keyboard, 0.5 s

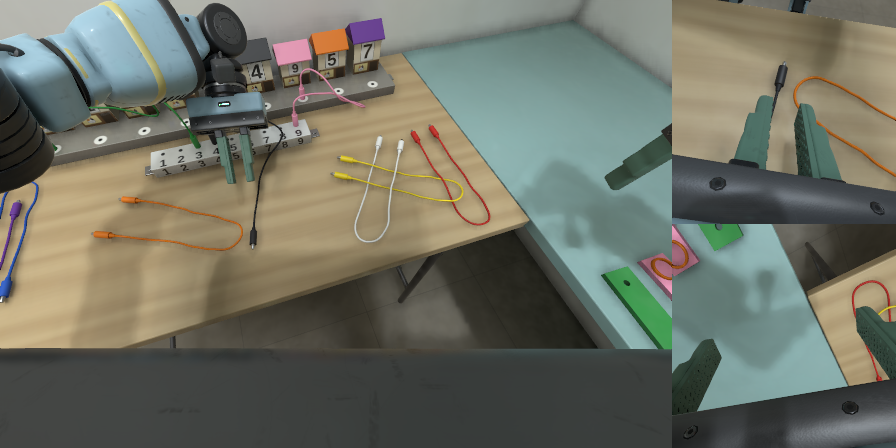R 391 260 215, -1 100 8, -100 -1 -7, 110. L -158 367 302, 12 63 -77, -99 -1 -16, 20. Base. Head 0 60. Camera 445, 0 87 50, 100 0 0

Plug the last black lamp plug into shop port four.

L> d7 f10 s33 e2 l1 x3
